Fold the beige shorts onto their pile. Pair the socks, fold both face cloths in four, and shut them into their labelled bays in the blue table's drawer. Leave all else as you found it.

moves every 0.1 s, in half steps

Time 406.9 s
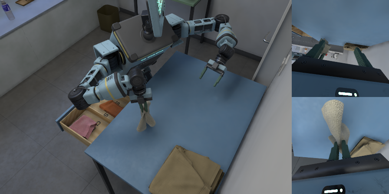C551 R486746426516596478599484502010e406720431 L583757487446561442573500432091e621724595

R419498494500518496500
R420498495500518496500
R420500495499518494500
R418500496500518491500
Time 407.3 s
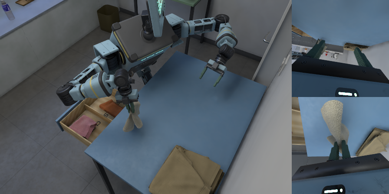C551 R471746425517595475598481491010e388722440 L583757487446561442573500432091e621724595

R417500497499518489500
R415500498496518488500
R416500500495518487500e417514590
R416500500498518488500e425516593
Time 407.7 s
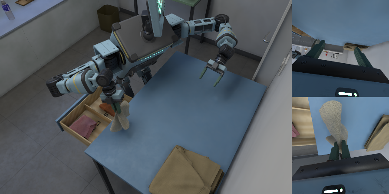C551 R453746425521593471594472479010e369724458 L583757487446561442573500432091e621725595

R419498501498518488500e437520593
R421498502496518488500 L500498500
R424500502496518488500
R431500503495518487500
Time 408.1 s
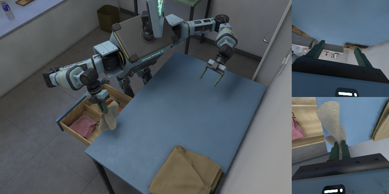C551 R433746426526590464586462466010e357728478 L583757487446561442573500432091e621725595

R437500505497516486500
R445502507497514486500
R449506507496512484500
R454514507495508482500e490538583 Le500498500
